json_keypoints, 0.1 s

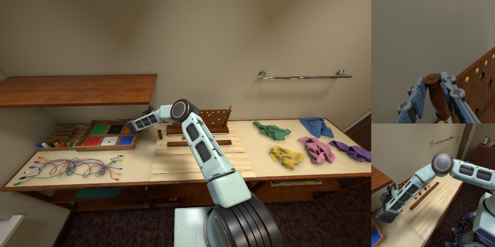R 707 237 265, 80 -56 -21, -58 -82 0, 28. Base. Camera 1 131 814, 71 -3 -70, -4 -100 0
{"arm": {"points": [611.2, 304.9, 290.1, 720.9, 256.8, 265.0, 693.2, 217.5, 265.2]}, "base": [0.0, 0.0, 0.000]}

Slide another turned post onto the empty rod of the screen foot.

{"arm": {"points": [616.9, 314.0, 268.6, 719.6, 253.8, 243.9, 694.3, 223.5, 244.0]}}
